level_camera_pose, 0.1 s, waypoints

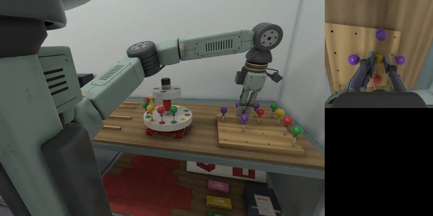R 280 241 547, -5 98 18, 19 -17 97, 24. Base. Camera 335, -2 38 93, 100 6 0
R570560387495598518519483597024 B500500500

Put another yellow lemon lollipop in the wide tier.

R570560387494598519519482596021
